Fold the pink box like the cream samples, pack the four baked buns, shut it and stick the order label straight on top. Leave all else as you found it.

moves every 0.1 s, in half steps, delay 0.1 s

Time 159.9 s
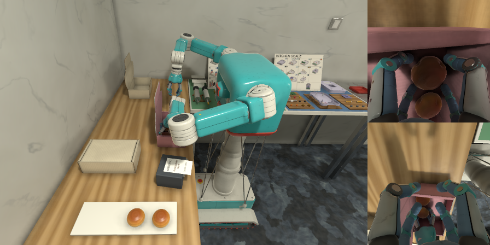C535 R489628511490599493574503432040t500473624i527500623m500526623r473500623e508569586 L481664453472596501431481430069t500541623i541500623m500459623r459500623e503597382

hold
hold
L502468501
L504436499
L513416500499500496500
L524412495499500489500t500504500i503500500m500496500r496500500
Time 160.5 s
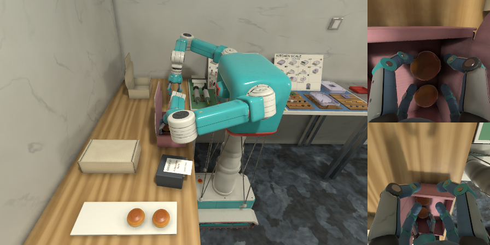C535 R489628511490599493574503432040t500473624i527500623m500526623r473500623e508569586 L482653453474596501431482430069t500541623i541500623m500459623r459500623e503590381

L528418475500500487500
L530432448499500489500m500497500r497500500
L527454414500500494500e538462421
L522474388499500496500
L512488374
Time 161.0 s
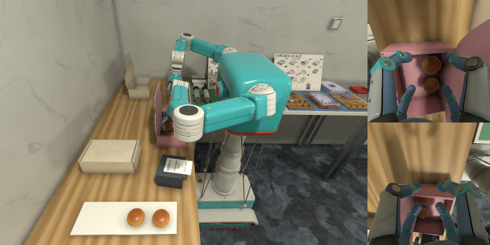C535 R489627511489599493574503432040t500473624i527500623m500526623r473500623e508568586 L489638436481598500430487430076t500545623i544500623m500456623r455500623e510579364

L500496371499500498500
L487496373
L481498374501500498500
L474502374499500496500
L466504373498500491500
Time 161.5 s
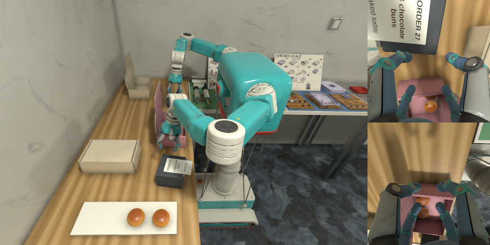C535 R489628511490599493574503432040t500473624i527500623m500526623r473500623e508569586 L486638401484599500430489430076t500545623i544500623m500456623r455500623e534575341

L459508378499500489500
L454510378500500487500
L452512380500502487500
L451512382500502485500
L451514382498500485500
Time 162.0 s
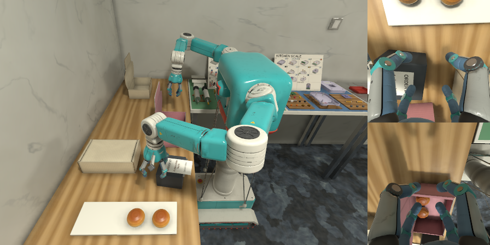C535 R489628511490599493574503432040t500473624i527500623m500526623r473500623e508569586 L474641368496600501429498430076t500545623i544500623m500456623r455500623e540576337

L451514382498500485500
L452512386498500487500
L454510393500500487500
L469506426
L488502469499500498500
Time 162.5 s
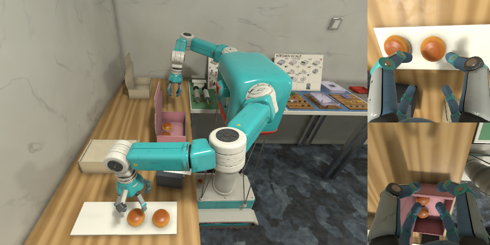C535 R489628511490599493574503432040t500473624i527500623m500526623r473500623e508569586 L462645340509600501429507430076t500545623i544500623m500456623r455500623e530582343

L500496494
hold
L502498501
L499522496
L498554491
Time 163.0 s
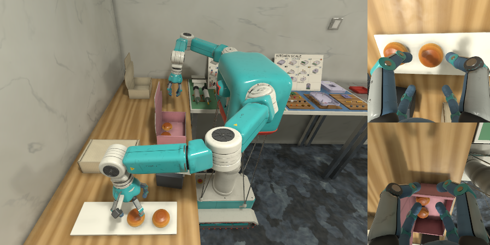C535 R489628511490599493574503432040t500473624i527500623m500526623r473500623e508569586 L462647339509600500429506430076t500545623i544500623m500456623r455500623e529583344

L498566493500502500500
L499556496
L500544500
L502540501
L502528501
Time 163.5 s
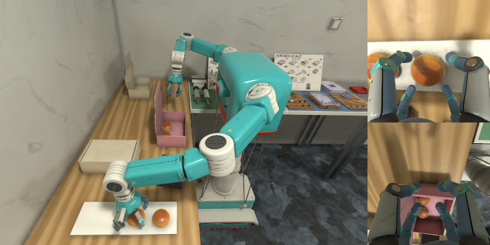C535 R489628511490599493574503432040t500473624i527500623m500526623r473500623e508569586 L461662338509600500428506431076t500545623i544500623m500456623r455500623e527591346

hold
L502500501
Lt500498500i498500500m500502500r502500500
Lt500490500i490500500m500510500r510500500
Lt500488500i488500500m500512500r512500500
Lt500488500i489500500m500511500r512500500
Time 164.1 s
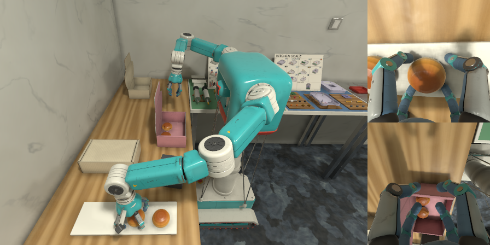C535 R489628511490599493574503432040t500473624i527500623m500526623r473500623e508569586 L461663338508600500428506431063t500538623i537500624m500462623r462500623e527592346

Lt500496499i494500499m500506499r505500499
Lt500494499i491500498m500509498r508500499
Lt500494499i491500498m500509498r508500499
L502480501r507500499
L500454500t500495499i494500499m500506499r506500499
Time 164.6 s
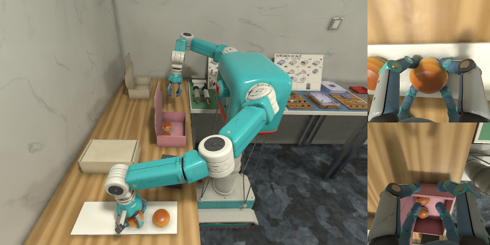C535 R489628511490599493574503432040t500473624i527500623m500526623r473500623e508569586 L461662338509600500428506431045t500530623i528500622m500471622r471500622e527591346

L498436499r504500499
L500434500t500498500i497500500m500503500r502500500
L500434500i499500500m500501500
L500436500r501500500
L502452501t500499500m500501500r501500500
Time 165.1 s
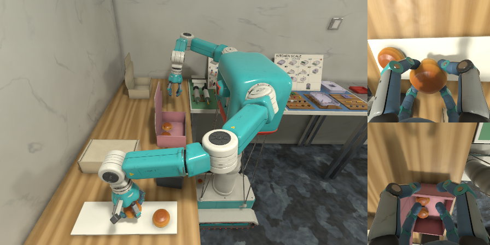C535 R489628511490599493574503432040t500473624i527500623m500526623r473500623e508569586 L461646338509600500428506431043t500528623i527500623m500472622r472500623e528584344

hold
Li499500500m500501500
Lr501500500
L501498502m500501500
L517494536i499500500
L537488582r501500500
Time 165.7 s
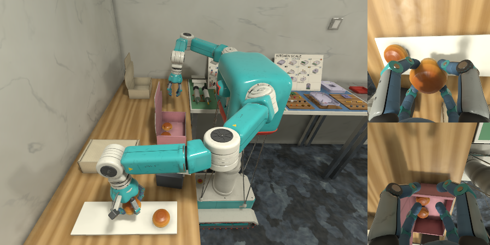C535 R489628511490599493574503432040t500473624i527500623m500526623r473500623e508569586 L461644339509600500428506430044t500528623i528500623m500472623r471500623e530583343

L551486611502500501500
L555486618504500501500
L553488620504500501500
L551486619e506486495
L553486620504500501500
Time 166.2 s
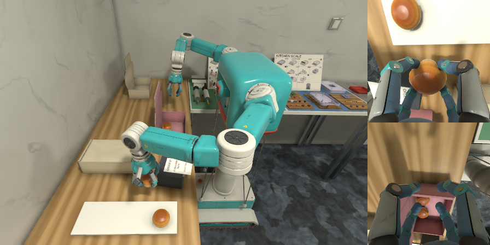C535 R489628511490599493574503432040t500473624i527500623m500526623r473500623e508569586 L474641369508600502428507431044t500528623i528500623m500471623r471500623e536579339

L553486618
L553488620504498499500
L549490618
L542492619502500499500
L534492618502500499500
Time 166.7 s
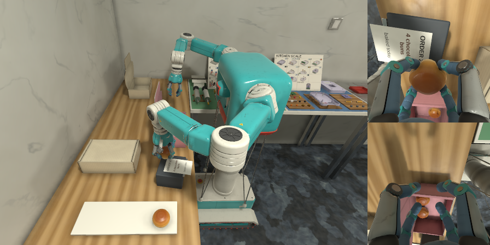C535 R489628511490599493574503432040t500473624i527500623m500526623r473500623e508569586 L487639401507600504429508430044t500528623i528500623m500471623r471500623e528581344

L528494619e435512560
L522498619502500499500e434514568
L517500620e432512584
L513500618501500496500e436516590
L511502618e442518598
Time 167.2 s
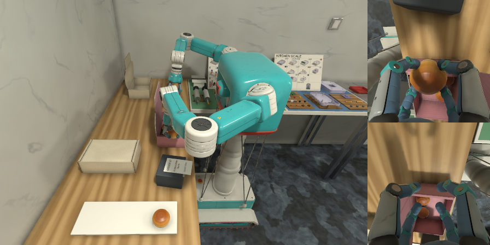C535 R489628511490599493574503432040t500473624i527500623m500526623r473500623e508569586 L493639433508600505429509431044t500528623i528500623m500471623r471500623e510585364

L509500619501500498500e449512604
L511502620501500498500
L511502618501500496500
L509512605501500496500
L509526584501500496500
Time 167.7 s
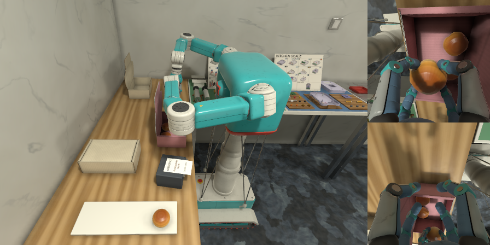C535 R489628511490599493574503432040t500473624i527500623m500526623r473500623e508569586 L495640465512599505429512431044t500528623i528500623m500471623r471500623e500588393

L505548556501500496500
L503568526500498494500
L502572509500498494500
L501564502501500496500
L502552501
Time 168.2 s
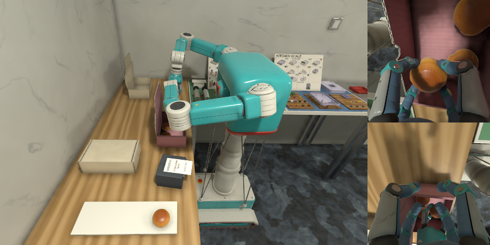C535 R489628511490599493574503432040t500473624i527500623m500526623r473500623e508569586 L496656475517598504430515430044t500528623i528500623m500471623r471500623e500598402

L501542498
L501526498t500502500i501500500m500499500r499500500
L502510501t500507500i507500500m500494500r494500500
Lt500511500i512500500m500489500r489500500
Lt500510500i511500500m500489500r489500500
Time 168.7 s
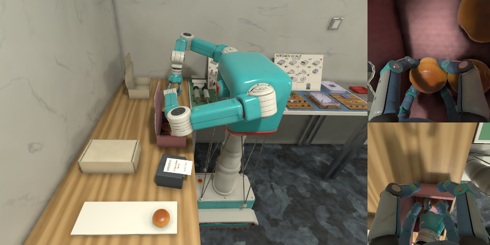C535 R489628511490599493574503432040t500473624i527500623m500526623r473500623e508569586 L496664475517598505430516431051t500532623i532500623m500468623r468500623e501602402

Lt500507500
hold
hold
hold
hold
L502466499
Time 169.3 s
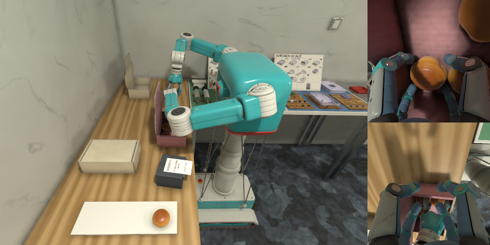C535 R489628511490599493574503432040t500473624i527500623m500526623r473500623e508569586 L496664475517598505430516430069t500541623i541500623m500459623r459500623e501602402

L502434499e492460493
L502414499501500502500
L502408494500500506500t500504500i504500500m500496500r497500500
L500418471500500508500
L498436443498500506500t500503500r497500500
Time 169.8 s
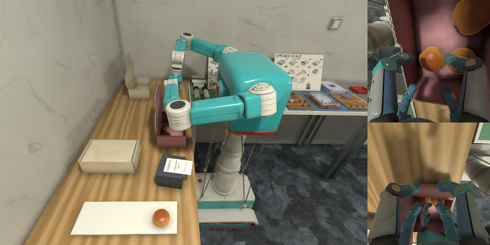C535 R489628511490599493574503432040t500473624i527500623m500526623r473500623e508569586 L496646474514599505429514431072t500543623i542500623m500458623r458500623e499590398

L496460407498500506500
L493480381497500503500
L493492369497500503500
L491494366497500503500e548484387
L491492366495502503500e557480390
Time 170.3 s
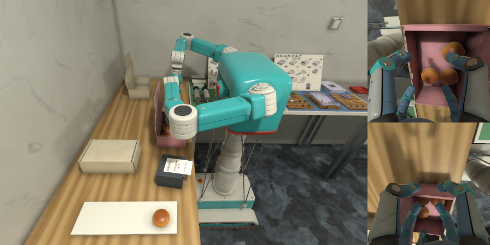C535 R489628511490599493574503432040t500473624i527500623m500526623r473500623e508569586 L494638445509599504429509430076t500545623i544500623m500455623r456500623e507585370

L493492369495502503500e563476400
L493496369
L491498368497500503500
L491500368
L491504368497500503500
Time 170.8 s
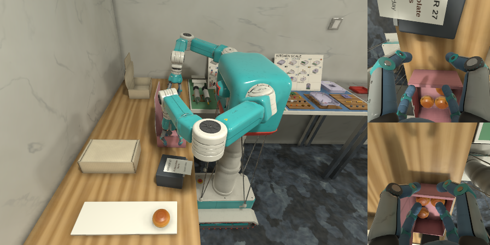C535 R489628511490599493574503432040t500473624i527500623m500526623r473500623e508569586 L491638409507600501428506430076t500545623i544500623m500455623r456500623e527580345

L489508368499500504500
L488510369499500504500
L489510368499500504500e571476464
L488512369499500504500
L489512368499500504500
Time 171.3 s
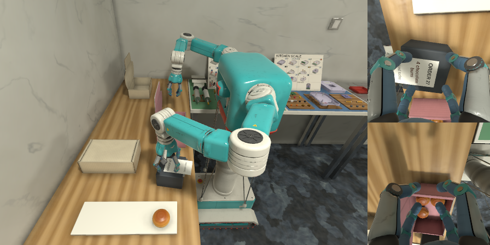C535 R489627511490599493574503432040t500473624i527500623m500526623r473500623e508569586 L488641374504600500428503430076t500545623i544500623m500455623r456500623e547574333

L489514368499500504500
L488512369500500506500
L490510378
L495504424
L499500475
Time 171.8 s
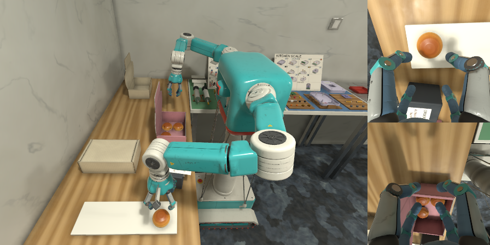C535 R489628511490599493574503432040t500473624i527500623m500526623r473500623e508569586 L485644340501600501429501430076t500545623i544500623m500455623r456500623e555574331

hold
hold
hold
hold
L501532498
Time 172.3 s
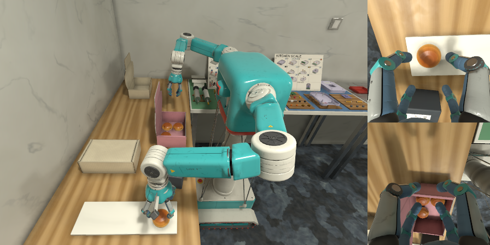C535 R489628511490599493574503432040t500473624i527500623m500526623r473500623e508569586 L485645339501600500428501430076t500545623i544500623m500455623r456500623e555574331

L497564495
L499566496
L501552498
L502544499
L502538499
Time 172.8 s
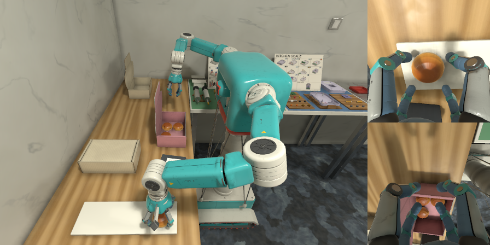C535 R489628511490599493574503432040t500473624i527500623m500526623r473500623e508569586 L485660338501600500428501430076t500545623i544500623m500455623r456500623e552581331

L502522501
L499506502
hold
Lt500496500i496500500m500504500r504500500
Lt500488500i488500500m500512500r512500500
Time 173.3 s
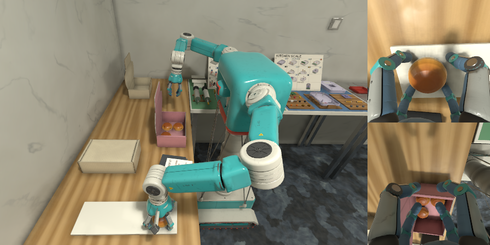C535 R489628511490599493574503432040t500473624i527500623m500526623r473500623e508569586 L484664338501600500428501430075t500544623i544500623m500456623r456500623e551583331

Lt500488500m500512500
Lt500497500i498500500m500502500r502500500
Lt500495499i492500498m500508498r508500498
Lt500494499i491500498m500509498r509500498
L502492501t500494499
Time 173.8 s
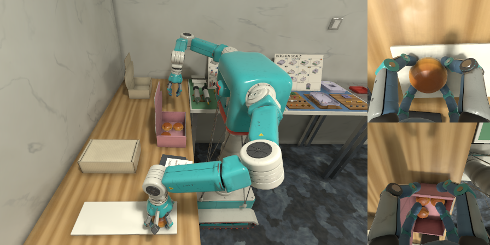C535 R489628511490599493574503432040t500473624i527500623m500526623r473500623e508569586 L484663338501600500428501430052t500533623i532500623m500467622r468500623e551583331

L502470499t500496499
L502448499t500496499i494500499m500505499r505500499
L502436501499500502500m500505499r505500499
L502436501
L500434500t500497499
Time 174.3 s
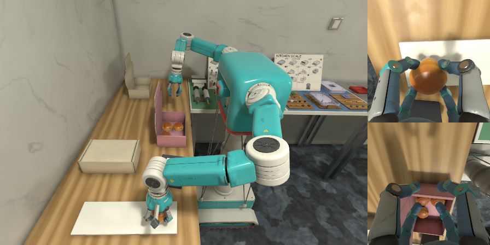C535 R489628511490599493574503432040t500473624i527500623m500526623r473500623e508569586 L485651338500600500429500430043t500529622i527500622m500472622r473500622e554577331

L500440500t500498500i498500500m500502500r502500500
L502462501t500499500i499500500m500501500r501500500
L502486501t500500501m500500501r500500501
Li500500501
hold
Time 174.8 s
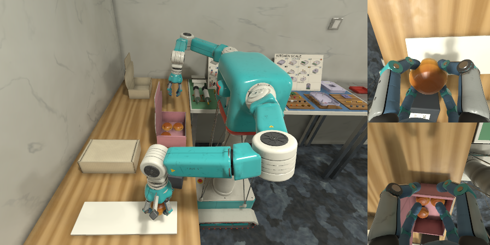C535 R489628511490599493574503432040t500473624i527500623m500526623r473500623e508569586 L484643338500600500429500430044t500529623i528500623m500471623r472500623e555574331

hold
L504496509
L508486552501500498500i498500499
L511474599499500496500
L512472622499500496500m500501500
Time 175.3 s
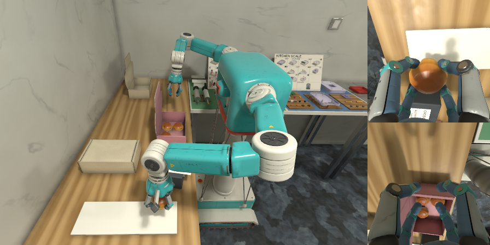C535 R489628510490599493574503432040t500473624i527500623m500526623r473500623e508569586 L486641349501600500429501430045t500529623i528500623m500471623r472500623e554574331

L514476625499500496500i499500500r501500500
L514484625501500496500
L513490627501500496500
L515494627501500496500e437516530
L515494627501500496500
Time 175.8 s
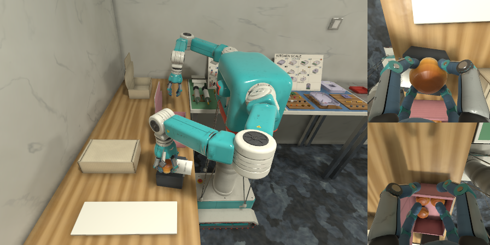C535 R489628511490599493574503432040t500473624i527500623m500526623r473500623e508569586 L489638383505600500428503430045t500529623i529500623m500471623r471500623e541578336

L514496625
L514498625501498496500
L514500623
L514500623501500496500
L515502621501500496500
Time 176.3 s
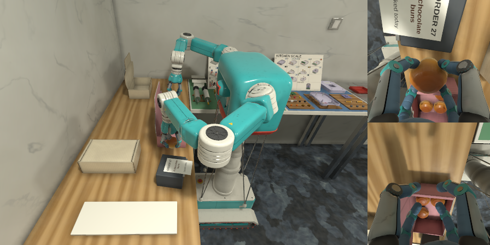C535 R489628511490599493574503432040t500473624i527500623m500526623r473500623e508569586 L492638416508600500429506430045t500529623i529500623m500471623r471500623e520584351

L513502618501500496500
L512502616501500496500e437510596
L513506612501500496500
L513518598502500494500
L509534576502500494500
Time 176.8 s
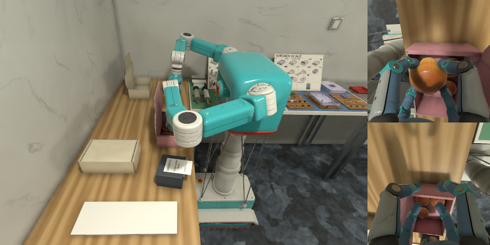C535 R489628511490599493574503432040t500473624i527500623m500526623r473500623e508569586 L495641447512599500429509430045t500529623i529500623m500471623r471500623e505589376

L506556545500500494500
L503570520500500494500
L501570504502500494500
L500560500
L502548501
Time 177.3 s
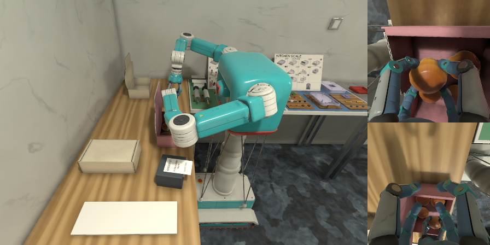C535 R489628511490599493574503432040t500473624i527500623m500526623r473500623e508569586 L496658453517598500430513430045t500529623i529500623m500471623r471500623e504600383

L502538501500500500500
L502520499t500502500i502500500m500498500r498500500
L502504499t500508500i508500500m500492500r492500500
Lt500512500i512500500m500489500r488500500
Lm500490500
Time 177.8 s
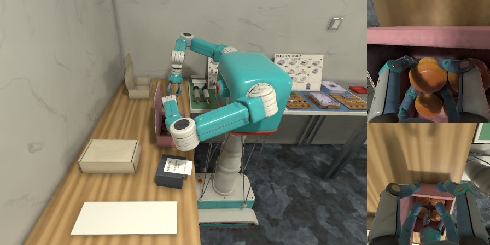C535 R489628511490599493574503432040t500473624i527500623m500526623r473500623e508569586 L496664453518598500430513430058t500536623i535500624m500465624r465500624e505603383

hold
hold
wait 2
L500498500
hold
hold
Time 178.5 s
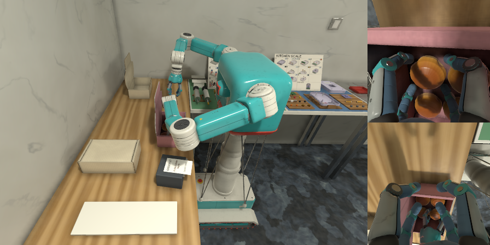C535 R489628511490599493574503432040t500473624i527500623m500526623r473500623e508569586 L496664453517598500430513430069t500541623i541500623m500459623r459500623e505603383

hold
L502466501
L502434501499500502500
L502412499499500504500
R499496502496500499500 L502406494500500506500t500496500i495500500m500504500r505500500
R489488509480500498500 L499408475505500510500t500488500i488500500m500512500r512500500
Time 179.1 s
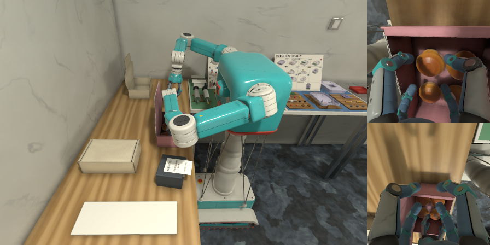C535 R489628511490599492574502432040t500473624i527500623m500526623r473500623e508569586 L496650453515599500429511430069t500541623i541500623m500459623r459500623e503594381

R478478519462500495500 L494416450513498512500t500488500i488500500m500512500r512500500
R472474523452500494500 L487426423521498512500t500494500i495500500m500506500r505500500
R472474523450500494500 L482438403528498512500t500492498i487500496m500513496r513500496e569468378
R471474521449500496500 L478446398532496511500t500497500i496500500m500504500r504500500
R471474521451500496500 L474452405536494513500t500492497i488500496m500512496r512500496
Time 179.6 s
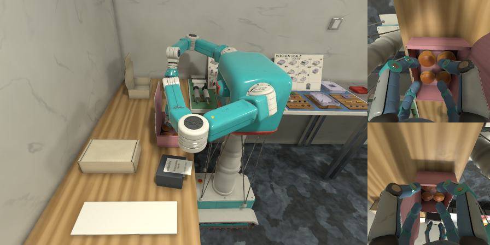C535 R483622515495590457573474437040t500473624i527500623m500526623r473500623e522574603 L492630435504598518429516431041t500527622i526500622m500473622r474500622e518585355

R468482516459500496500 L471458414543492510500t500484493i478500490m500522490r522500490
R465490504470500497500 L467464422548490508500t500501501i503500501m500498501r497500501
R462500487484500497500 L461472428550488506500
R464508479494500498500 L456478443548488506500
R477506485 L448492477534492506500
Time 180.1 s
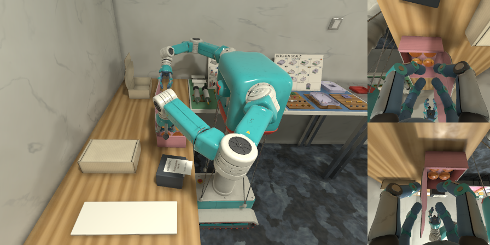C535 R473619515497575433572455447040t500473624i527500623m500526623r473500623e523582604 L482620415493582557433539436033t500524622i523500622m500478622r477500622e541586336

R493502496 L446506507518496503500i502500501
L464508517508498502500
R502498501
hold
hold
